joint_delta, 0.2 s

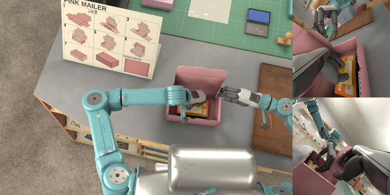R joints 48 54 -47 105 141 -39 -83, 484 -108 126, 22 73 -65, 8 65 76, 29, tips 15 24 124, 21 70 126, 4 66 124. L joints 82 30 -81 113 58 -63 30, 459 1 48, 0 0 -100, -57 82 0, 26, tips 15 -26 123, 21 -66 125, 4 -68 125. Torso joints 263. Base. Camera -30 147 1283, 37 4 -93, 14 -99 1

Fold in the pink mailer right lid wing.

R534478443545393624533502t500500500i499500500m500503502 L489501492496490508497503t500501500i500497500m500500500 B500500500
